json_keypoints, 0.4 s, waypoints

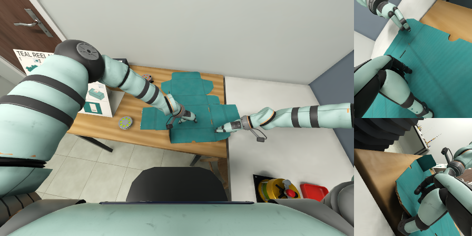R 360 -225 18, 16 22 -96, -10 97 21, 25, tips 13 13 91, 13 65 91, 5 37 62. L 419 -62 12, 10 -1 -100, -6 100 -1, 57, tips 9 9 103, 11 -83 105, 5 -37 61. Base. Head 0 53. Camera 122 0 579, 50 0 -87, 0 -100 0
{"right": {"points": [341.3, -251.5, 133.8, 362.4, -247.2, 13.6, 358.0, -203.1, 23.0], "thumb": [13.3, 12.9, 90.7], "index": [13.4, 65.0, 91.3], "middle": [5.2, 36.6, 62.4]}, "left": {"points": [407.6, -60.8, 131.0, 416.9, -23.4, 11.0, 421.2, -99.8, 12.0], "thumb": [9.5, 9.1, 103.4], "index": [10.9, -83.5, 105.4], "middle": [5.2, -36.6, 61.5]}, "base": [0.0, 0.0, 0.000], "head": [-0.002, 0.932]}

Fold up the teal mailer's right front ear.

{"right": {"points": [340.9, -217.1, 160.5, 361.7, -212.2, 40.3, 357.4, -168.6, 49.7], "thumb": [12.9, 13.2, 90.0], "index": [13.1, 64.9, 91.4], "middle": [5.2, 36.5, 62.4]}, "left": {"points": [408.5, -62.7, 118.7, 417.2, -25.1, -0.7, 421.4, -98.4, -0.9], "thumb": [12.3, 5.5, 104.6], "index": [12.6, -84.3, 105.4], "middle": [5.2, -36.6, 61.6]}, "base": [0.0, 0.2, 0.000]}
